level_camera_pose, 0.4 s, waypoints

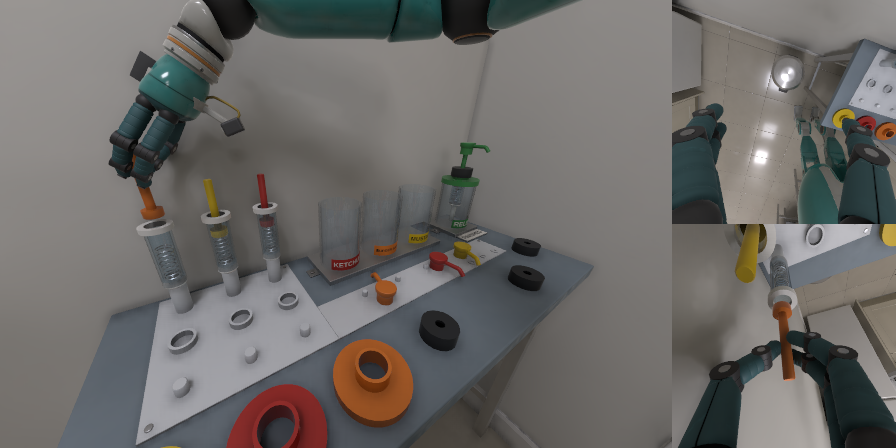R -261 57 303, -55 81 -18, 25 -5 -97, 3, tips 0 -10 145, 12 11 147, -12 9 146. L -475 -75 -24, 0 100 0, 71 0 70, 126, tips 0 75 145, 12 -74 147, -12 -74 147. Base. Head -45 24. Camera 294, 0 41 91, 100 0 0
R435514326445581482525495403003t500500500i500500500m500500500 L381481244500600500571500570126t500500500i500500500m500500500 B500500500 E500500

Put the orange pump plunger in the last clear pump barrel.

R435517325445581482525495403000t500507497i500492497m500495498 E501500
